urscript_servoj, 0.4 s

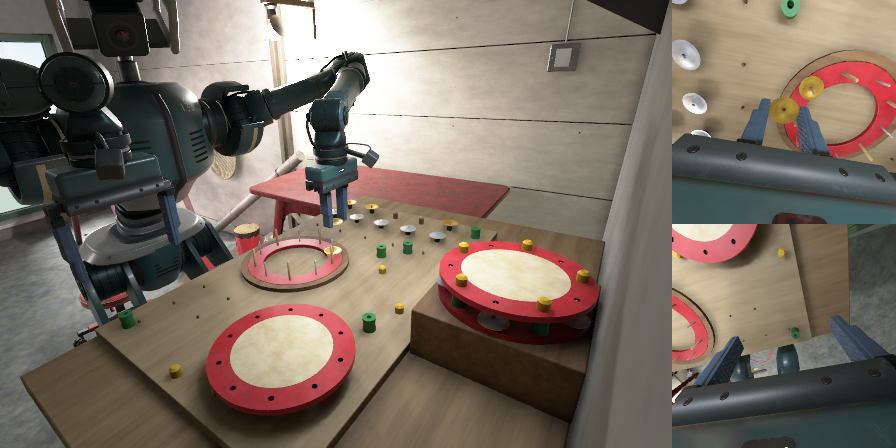R joints 121 52 -105 119 -69 90 -115, 375 -198 164, 0 0 -100, 0 -100 0, 110. L joints 117 47 -117 117 -77 76 -115, 398 190 82, 0 1 -100, 0 -100 -1, 35. Torso joints 269. Base. Camera 869 -348 376, -60 69 -40, 77 64 -5
servoj([2.1087, 0.9082, -1.8288, 2.0806, -1.2030, 1.5667, -2.0126]) # right
rq_move(0) # right
servoj([2.0366, 0.8233, -2.0401, 2.0507, -1.3489, 1.3326, -2.0129]) # left
rq_move(174) # left
set_torso([0.269])
set_base([0.000, 0.000, 0.0000])

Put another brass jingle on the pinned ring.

servoj([2.1084, 0.9093, -1.8289, 2.0809, -1.2032, 1.5660, -2.0132]) # right
servoj([1.9901, 0.5057, -1.9600, 1.9866, -1.3003, 1.2706, -1.7718]) # left
rq_move(195) # left
set_base([0.000, 0.000, 0.0002])
